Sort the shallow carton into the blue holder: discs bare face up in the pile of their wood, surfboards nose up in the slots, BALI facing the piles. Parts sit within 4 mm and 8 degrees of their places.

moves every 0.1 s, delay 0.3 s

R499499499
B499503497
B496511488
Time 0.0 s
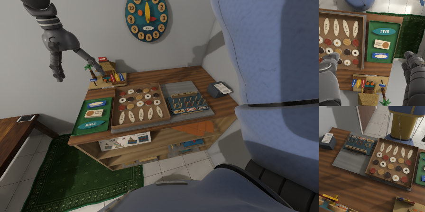C548 R405565361501600499403500477152t500408677i515590678m485590678e513459347

B492522476
B489533465
B486543455
B484551447
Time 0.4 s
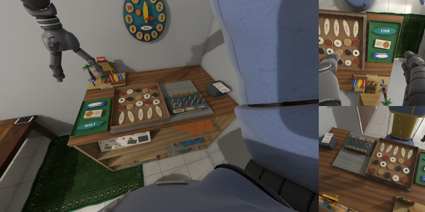C548 R404565361500600499403500477152t500408677i515590678m485590678e512459346

B482556441
B481561435
B481563434
R499499498 B481562435
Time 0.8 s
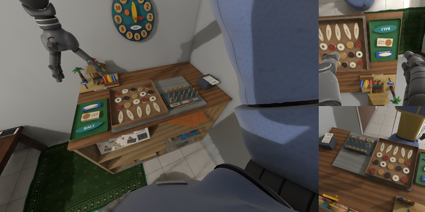C548 R405565361501600499403500477152t500408677i515590678m485590678e513459347

B481560437
B483554443
R500499499 B485546452
B487539460
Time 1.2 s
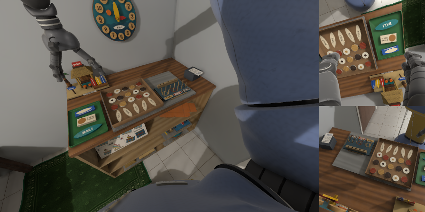C548 R405565361501600499403500477152t500408677i515590678m485590678e513459347

B491528470
B494516482
hold
hold
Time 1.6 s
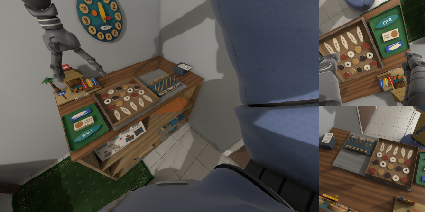C548 R405566362501600499403501477152t500408677i515590678m485590678e514460348

hold
hold
hold
R499500498
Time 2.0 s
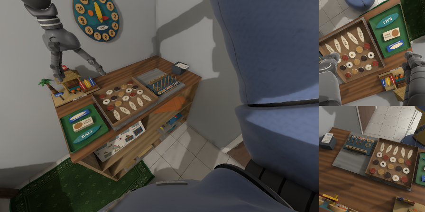C548 R405566361501600499403500477152t500408677i515590678m485590678e513459347

R499504499e499507501
R500510499e498513501
R500517499e498519501
R499522499e499523503
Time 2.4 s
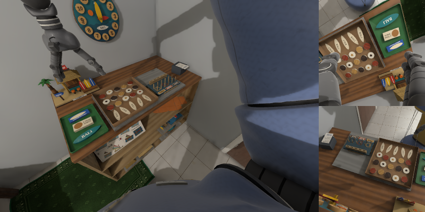C548 R405566361501600499403500477152t500408677i515590678m485590678e514459347

R499524498e498525503
R499523498e499524502
R499520498e499523501
R500519499e499523501
